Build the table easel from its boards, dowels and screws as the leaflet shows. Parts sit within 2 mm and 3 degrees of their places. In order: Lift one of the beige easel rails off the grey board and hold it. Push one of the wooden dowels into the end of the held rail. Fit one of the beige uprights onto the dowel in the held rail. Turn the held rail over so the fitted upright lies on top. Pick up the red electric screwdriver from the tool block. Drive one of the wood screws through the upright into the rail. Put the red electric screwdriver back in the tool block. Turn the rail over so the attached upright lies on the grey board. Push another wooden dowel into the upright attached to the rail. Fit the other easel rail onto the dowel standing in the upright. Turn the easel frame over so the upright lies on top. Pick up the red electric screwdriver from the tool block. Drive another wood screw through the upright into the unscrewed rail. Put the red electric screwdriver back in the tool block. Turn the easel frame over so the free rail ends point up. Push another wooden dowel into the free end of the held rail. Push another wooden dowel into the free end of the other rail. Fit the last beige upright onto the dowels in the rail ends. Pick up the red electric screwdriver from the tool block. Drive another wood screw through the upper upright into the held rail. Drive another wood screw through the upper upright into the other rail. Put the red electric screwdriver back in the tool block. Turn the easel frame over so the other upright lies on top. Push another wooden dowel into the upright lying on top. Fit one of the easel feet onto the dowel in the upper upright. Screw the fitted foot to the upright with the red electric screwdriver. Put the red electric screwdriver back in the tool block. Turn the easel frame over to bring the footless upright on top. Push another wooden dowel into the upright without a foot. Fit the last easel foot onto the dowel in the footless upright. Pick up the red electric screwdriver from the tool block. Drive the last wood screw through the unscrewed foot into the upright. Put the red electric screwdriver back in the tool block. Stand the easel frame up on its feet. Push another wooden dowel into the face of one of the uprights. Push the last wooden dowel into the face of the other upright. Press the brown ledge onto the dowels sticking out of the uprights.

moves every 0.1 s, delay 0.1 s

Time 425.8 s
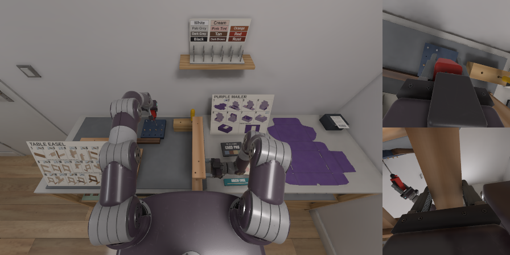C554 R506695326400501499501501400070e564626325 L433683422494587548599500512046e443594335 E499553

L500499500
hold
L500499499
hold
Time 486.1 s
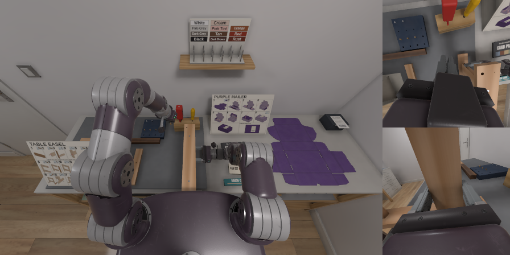C554 R495704352400500499499498600070e551643320 L476659378511593536595501469006e461553308 E499553

L543475482
L540480484499502499500
L524496490
L508509496
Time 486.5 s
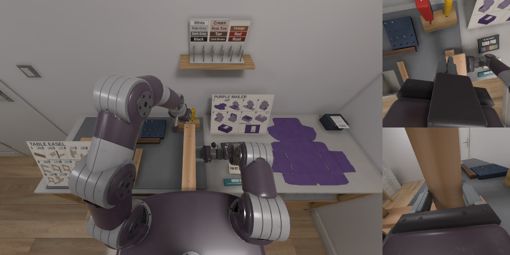C554 R495704352400500499499498600070e551643320 L493650372512593536594501466006e468549303 E499553

L501510499
L499506499
hold
hold
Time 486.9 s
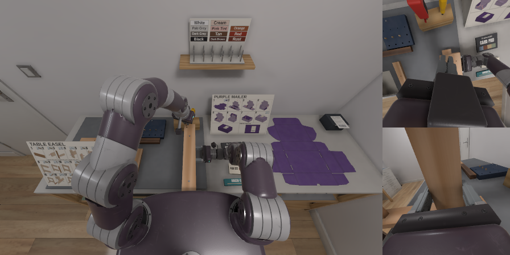C554 R495704352400500499499498600070e551643319 L494654372513593535594500466006e469551304 E499553

hold
hold
hold
hold
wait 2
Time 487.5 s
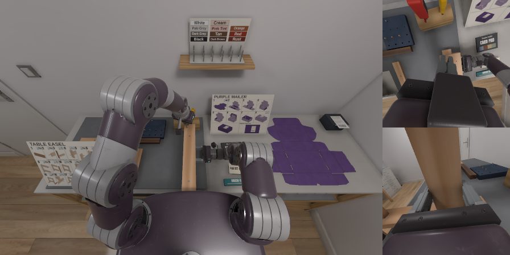C554 R495704352400500499499498600070e551643320 L494654372513593535594500466006e468551304 E499553

hold
L500501497501500499500
L500503497501501498500
L500503498500501498500
L500503498
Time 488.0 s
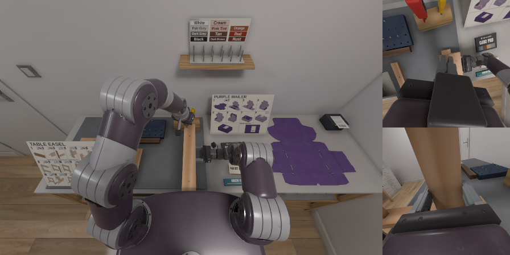C554 R495704352400500499499498600070e551643320 L494655371515592536594498465006e468551304 E499553

L500504498
L500505498
L500505497
L500505497
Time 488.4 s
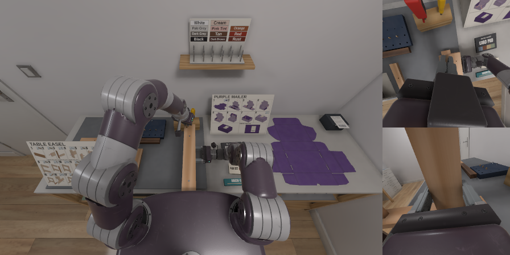C554 R495704352400501499499499600070e551643320 L494656372515592536594498465006e468552305 E499553

hold
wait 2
L499501496
L499498497
L500497498
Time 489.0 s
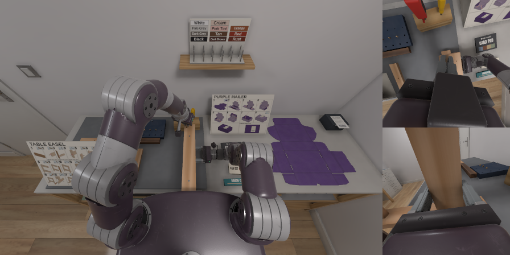C554 R495704352400501499499499600070e551643320 L494656372515592536594498465006e468552304 E499553

L500498500
R500497499497500501500 L500500500
L500501499
L500502498
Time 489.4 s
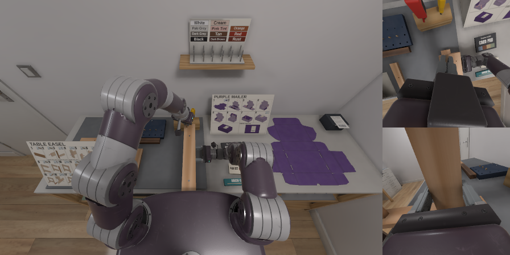C554 R495704352400501499499499600070e551643320 L494655372515592536594498465006e468552305 E499553

L500503498
L500504498
L500505498
hold
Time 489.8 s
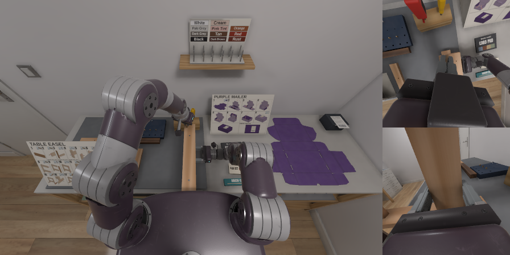C554 R495704352400501499499500600070e551643320 L494656372515592536594498465006e468552305 E499553

hold
R499495499
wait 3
L500501497
L499498497
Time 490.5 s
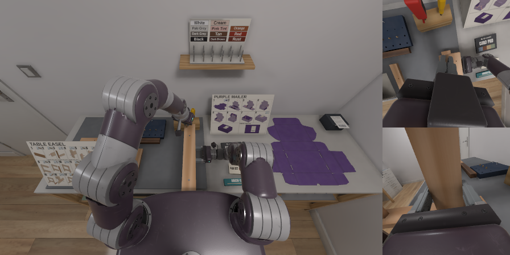C554 R495704352400501499499500600070e551643320 L494656372515592536594498465006e468552305 E499553

L500497498
hold
L500500500
L500501500
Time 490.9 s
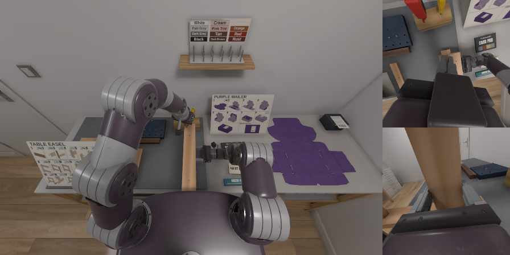C554 R495704352400500499499499600070e551643320 L494655372515592535594498465006e468552305 E499553

L500502499
L499503498
L499504498
L500504498
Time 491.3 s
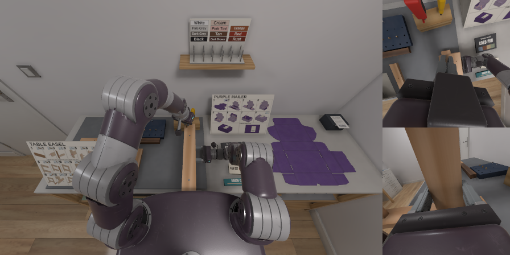C554 R495704352400501500500500600070e551643320 L494656372515592536594498465006e468552305 E499553

L500504497
hold
hold
hold
L500500498
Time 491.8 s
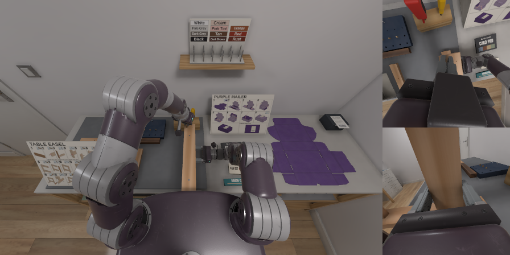C554 R495704352400501500500500600070e551643320 L494656372515592536594498465006e468552305 E499553

L499498498
L499498497
L498498497
L498499498
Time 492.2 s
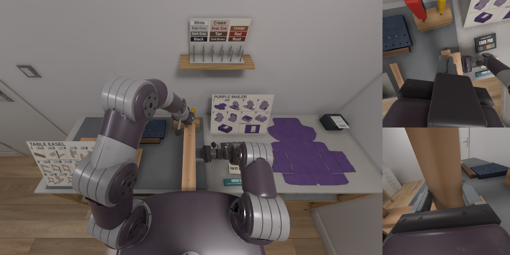C554 R495704352400501499499498600070e551643320 L494655372515592535594498465006e468552305 E499553

L499501498
L500502498
L500503498
L499504498
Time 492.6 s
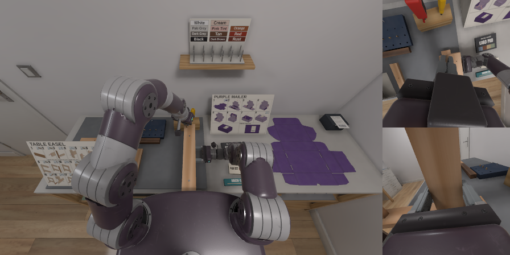C554 R495704352400501499499499600070e551643320 L494656372515592536594498465006e468552305 E499553

L499505498
hold
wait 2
L500500497
L500498497
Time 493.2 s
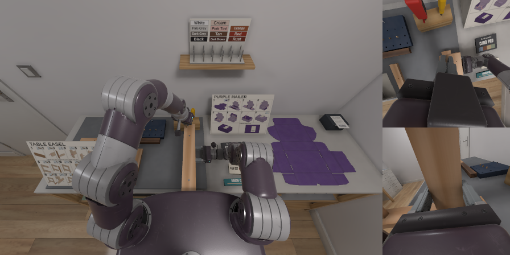C554 R495704352400501499499500600070e551643320 L493656372515592536594498465006e468552305 E499553

L501498497
L502498497
L502500497
L501501498
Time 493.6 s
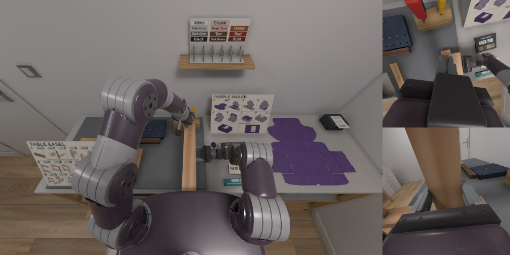C554 R495704352400500499499498600070e551643320 L494655372515592536594498465006e468552304 E499553

L500503498
L500504498
L500505498
L500505497
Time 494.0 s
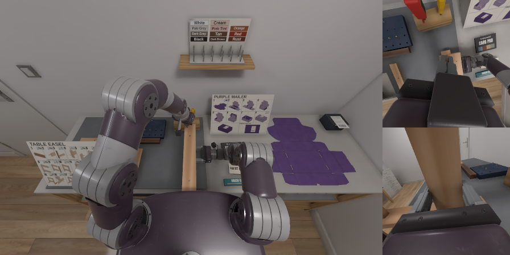C554 R495704352400500500500499600070e551644320 L494656372515592536594498465006e468552305 E499553

hold
hold
hold
L500501497
L500498497
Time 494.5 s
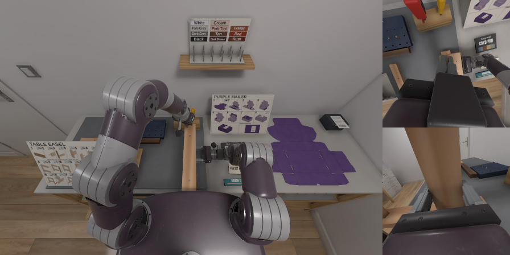C554 R495704352400501499499500600070e551644320 L494656372515592536594498465006e468552305 E499553

L499497499
L499498501
L499500501
L499501500
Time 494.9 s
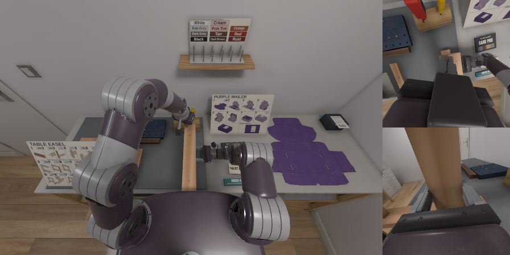C554 R495704352400500499499499600070e551643320 L494655373515592535594498465006e468552305 E499553

L499502499
L500503498
L500504498
L500505498
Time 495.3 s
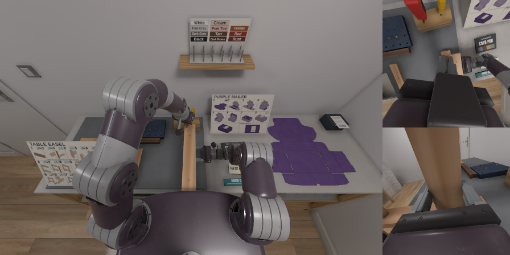C554 R495704352400501499499500600070e551643320 L494656373515592536594498465006e468552305 E499553

hold
hold
hold
L499500496
L499497496
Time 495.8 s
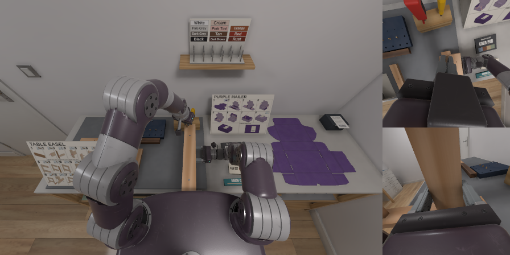C554 R495704352400501499499500600070e551643320 L494656373515592536594498465006e468552305 E499553

L498498497
L498499498
hold
L499501498
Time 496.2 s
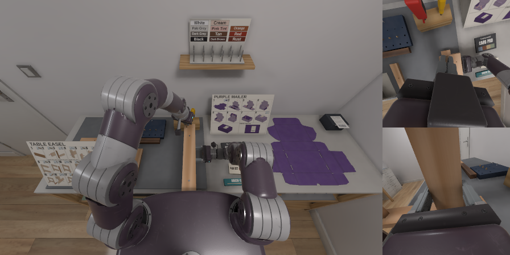C554 R495704352400501499499498600070e551643320 L494655372515592535594498465006e468552305 E499553

L499502498
L499503498
L499504498
L500505497
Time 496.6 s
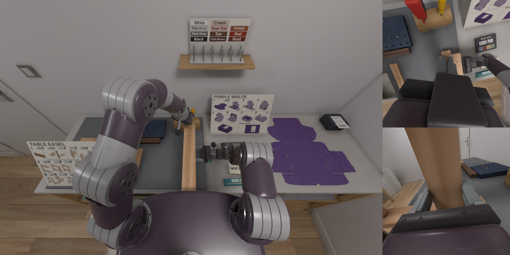C554 R495704352400501499499499600070e551643320 L493656373515592536594498465006e468552305 E499553

hold
hold
L499504497
hold
hold
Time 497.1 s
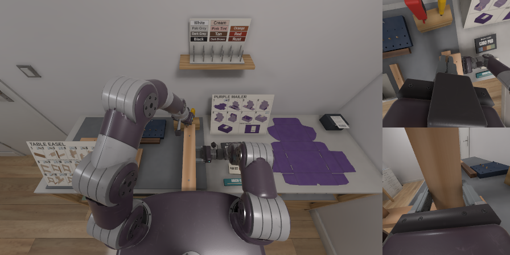C554 R495704352400501499499500600070e551643320 L494656373515592536594498465006e468552305 E499553

L499501497
L500498497
L501497497
L502498497
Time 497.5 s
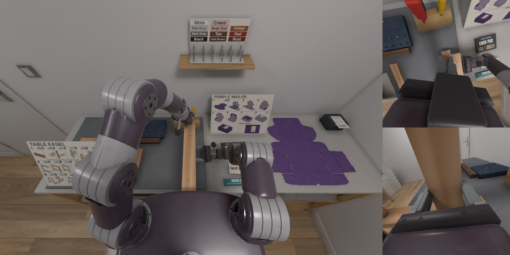C554 R495704352400501499499498600070e551643320 L494655372515592536594498465006e468552305 E499553

L502500497
L501502498
L500503498
L500504498
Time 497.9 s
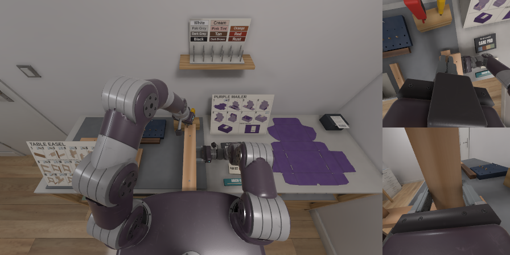C554 R495704352400500499499499600070e551643320 L494655372515592536594498465006e468552305 E499553

L500505497
L500505497
hold
hold
hold
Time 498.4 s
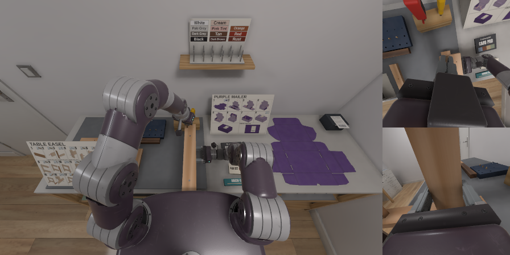C554 R495704352400500500500500600070e551644320 L494656373515592536594498465006e469552305 E499553

L499501497
L499498496
L498497495
L498498494
L498500495
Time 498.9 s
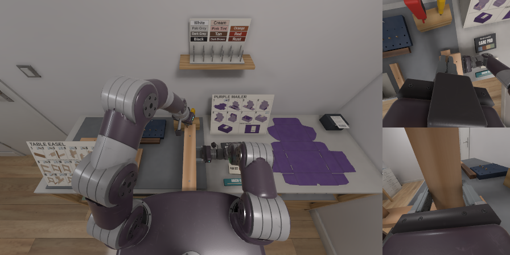C554 R495704352400501499499498600070e551643320 L494655372515592536594498465006e468551304 E499553

L499502497
L499503498
L500503498
L500504497
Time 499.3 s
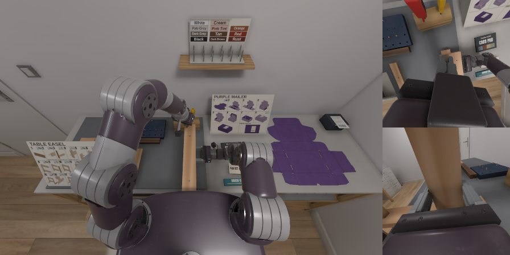C554 R495704352400501499499499600070e551643320 L494656371515592536594498465006e468552304 E499553

L500505497
hold
hold
hold
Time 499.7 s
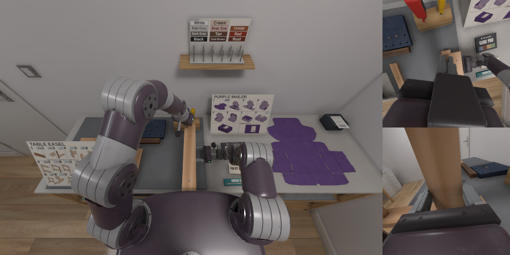C554 R495705352400501499499499600070e551643320 L494656371515592536594498465006e468552304 E499553

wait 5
L500502497
L500499497
L500496498500500500500
L500494499
L500493499
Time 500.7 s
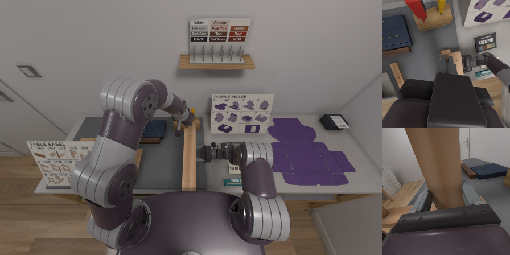C554 R495704352400500499499498600070e551643320 L494655371515592536594498465006e468551304 E499553

L499494499
L499496499
hold
L500498499
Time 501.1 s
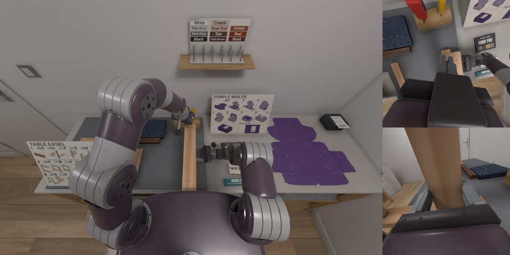C554 R495704352400500499499498600070e551643320 L494653371515592536594498465006e468551303 E499553

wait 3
R499499499
R499501499
R500502498
R500502498
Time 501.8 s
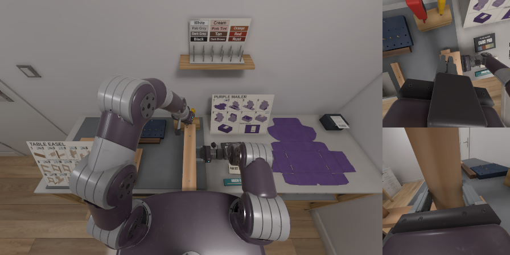C554 R495705352400500499499498600070e551645320 L494653371515592536594498465006e468550303 E499553

R500501499
R499500499
R499500499
R500500498
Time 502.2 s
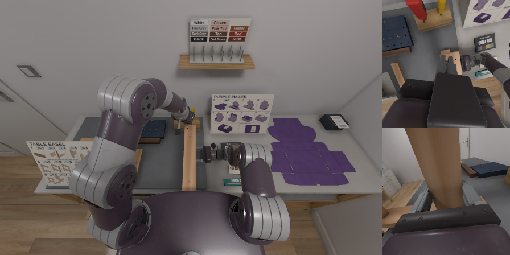C554 R495707352400500499499498600070e551646319 L494653371515592536594498465006e468550303 E499553

R500500498
R500500499
R499500499
R499500499
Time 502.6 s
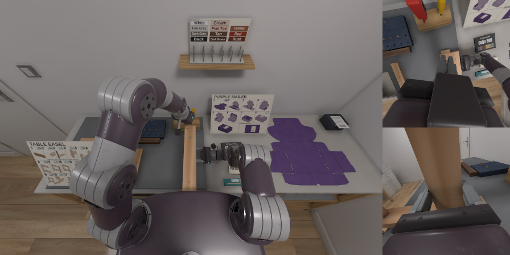C554 R495708352400500499499499600070e551648319 L494653371515592536594498465006e468550303 E499553

R499500498
R500500498
R499501498
R499502498
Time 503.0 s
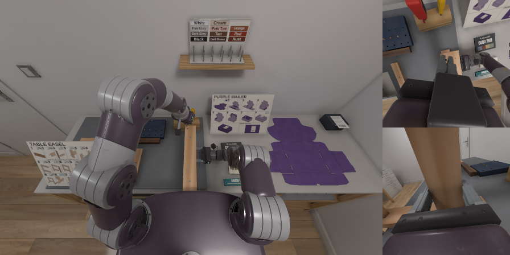C554 R495708352400499499499500600070e551649319 L494653371515592536594498465006e468551303 E499553

R499503498
R499498499498500500500
hold
hold
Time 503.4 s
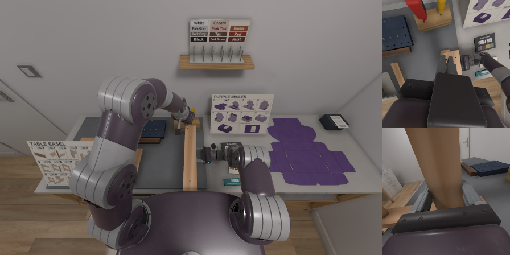C554 R495708352400499499499500600070e551649319 L494653372515592536594498465006e468551303 E499553

hold
hold
hold
R499498498499500499500
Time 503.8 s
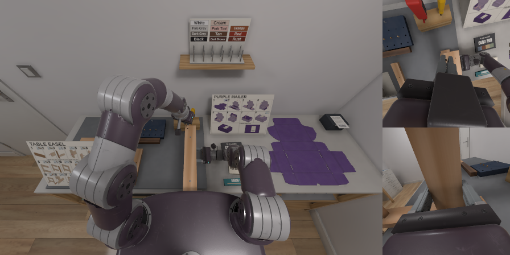C554 R495708352400499499499500600070e551649319 L494653371515592536594498465006e468550303 E499553

hold
R499498498499500500500
hold
hold
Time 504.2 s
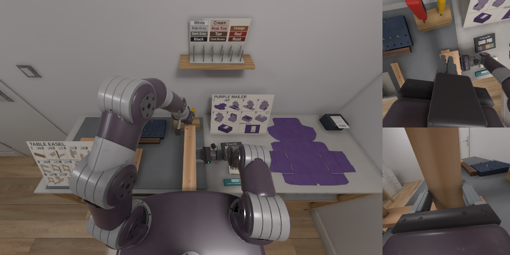C554 R495708352400500499499500600070e551648319 L494653371515592536594498465006e468550303 E499553

R500496499
R500493500
R500493504
R499495507
